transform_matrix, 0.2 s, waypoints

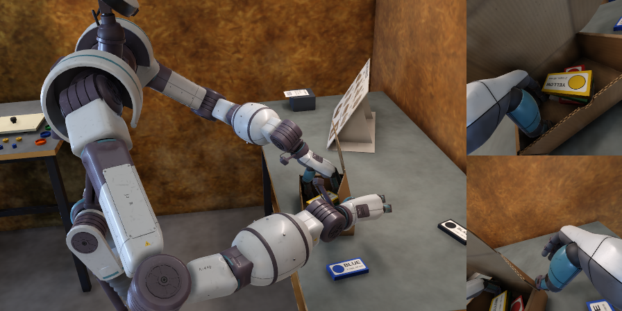R 714 -193 142, 19 81 -56, 98 -14 13, 51, tips 21 23 153, 30 95 154, 5 95 155. L 659 63 24, 3 5 -100, -97 26 -1, 50, tips 21 -22 153, 30 -92 155, 6 -93 155. Base. Camera 317 -1325 946, 3 88 -47, 99 -7 -7
right matrix: -0.027 0.982 0.188 0.714 0.575 -0.139 0.806 -0.193 0.818 0.130 -0.561 0.142; gripper: 0.051; thumb: 0.021 0.023 0.153; index: 0.030 0.095 0.154; middle: 0.005 0.095 0.155
left matrix: -0.257 -0.966 0.026 0.659 -0.965 0.258 0.052 0.063 -0.057 -0.012 -0.998 0.024; gripper: 0.050; thumb: 0.021 -0.022 0.153; index: 0.030 -0.092 0.155; middle: 0.006 -0.093 0.155
base: 0.000 0.000 0.000

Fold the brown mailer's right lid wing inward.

right matrix: -0.030 0.983 0.181 0.692 0.551 -0.135 0.824 -0.173 0.834 0.124 -0.538 0.137; gripper: 0.053; thumb: 0.021 0.022 0.153; middle: 0.006 0.094 0.154
left matrix: -0.256 -0.966 0.033 0.658 -0.965 0.258 0.055 0.064 -0.062 -0.018 -0.998 0.007; gripper: 0.052; thumb: 0.022 -0.022 0.154; index: 0.030 -0.095 0.155
